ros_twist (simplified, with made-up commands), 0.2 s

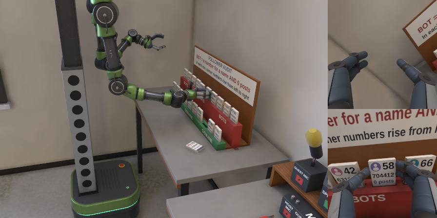R 663 -236 180, 100 -1 0, -1 -100 1, 53, tips 0 -34 145, 12 35 147, -12 35 147. L 547 359 376, 99 -9 6, -2 -67 -74, 65, tips 0 42 145, 12 -41 147, -12 -41 147. Base. Camera -63 -1709 824, 26 87 -43, 96 -28 1

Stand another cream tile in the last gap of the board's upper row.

right_twist: {linear: {x: -0.001, y: 0.001, z: -0.006}, angular: {x: 0.00, y: 0.00, z: 0.00}}
right_gripper: {position: 0.039}
right_thumb: {thumb_x: 0.000, thumb_y: -0.066, thumb_z: 0.015}
right_index: {index_x: 0.000, index_y: 0.063, index_z: 0.010}
right_middle: {middle_x: 0.000, middle_y: 0.062, middle_z: 0.010}
left_twist: {linear: {x: 0.000, y: 0.000, z: 0.000}, angular: {x: 0.00, y: 0.00, z: 0.00}}
left_gripper: {position: 0.066}
left_thumb: {thumb_x: 0.000, thumb_y: 0.000, thumb_z: 0.000}
left_index: {index_x: 0.000, index_y: 0.000, index_z: 0.000}
left_middle: {middle_x: 0.000, middle_y: 0.000, middle_z: 0.000}
cmd_vel: {linear: {x: 0.000, y: 0.000}, angular: {z: 0.00}}
